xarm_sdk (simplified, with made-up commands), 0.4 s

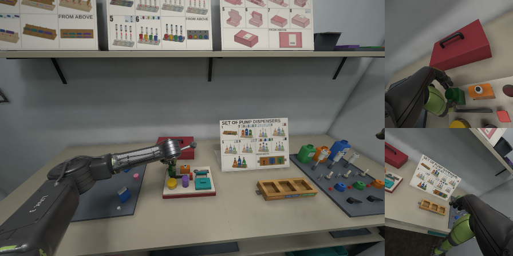R 333 -336 463, -1 0 -100, 100 0 -1, 96, tips 15 -12 123, 21 106 124, 4 106 125, -13 107 122, -28 104 102. L 571 203 90, 1 -2 -100, -82 -57 0, 35, tips 15 -22 124, 24 -72 125, 7 -72 125, -10 -41 66, -21 -39 59. Base. Head 10 30. Camera 112 14 605, 85 15 -51, 17 -99 0
right.set_servo_cartesian([333.4, -335.9, 463.4, -179.5, 0.1, 90.0])
right.set_gripper_position(850)
right.move_thumb(15.0, -12.1, 123.1)
right.move_index(21.1, 105.7, 124.2)
right.move_middle(4.0, 106.3, 125.3)
right.move_ring(-12.5, 106.7, 121.6)
right.move_little(-28.1, 104.4, 102.2)
left.set_servo_cartesian([570.9, 202.8, 89.7, 179.8, -1.0, -55.0])
left.set_gripper_position(314)
left.move_thumb(14.5, -21.5, 124.4)
left.move_index(24.1, -72.2, 125.3)
left.move_middle(6.7, -71.7, 125.4)
left.move_ring(-9.9, -40.6, 65.6)
left.move_little(-21.4, -38.7, 59.4)
base.move(0.0, 0.0, 0.0)
head.move(9.8, 30.3)

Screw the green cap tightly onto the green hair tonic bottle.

right.set_servo_cartesian([333.5, -336.7, 463.1, -179.5, 0.1, 90.0])
right.move_thumb(14.9, -12.0, 123.1)
right.move_index(21.1, 105.6, 124.3)
right.move_ring(-12.6, 106.7, 121.6)
left.set_servo_cartesian([570.8, 203.4, 88.8, 179.7, -0.1, -34.5])
left.set_gripper_position(221)
left.move_thumb(14.5, -26.5, 124.4)
left.move_index(24.1, -67.2, 125.3)
left.move_middle(6.7, -66.7, 125.4)
left.move_ring(-9.9, -40.6, 65.4)
left.move_little(-21.2, -38.6, 59.4)
base.move(-0.1, 0.1, 0.0)
